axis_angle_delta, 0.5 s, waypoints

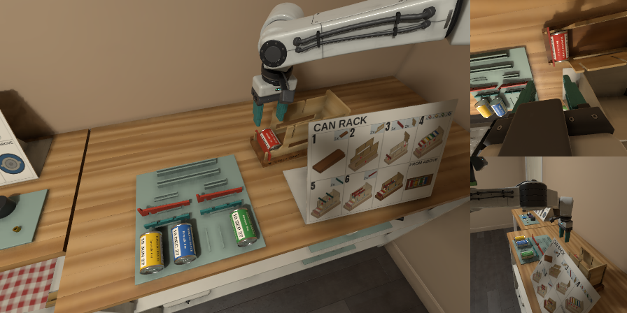R 873 -114 212, 1 0 -100, -12 -99 0, 58. Base. Camera 510 162 605, 56 -27 -79, -43 -90 0

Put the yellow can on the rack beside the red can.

position: -4.8 12.7 -2.0; rotation: 0.00 0.32 -0.95 1.1; gripper: 6.4
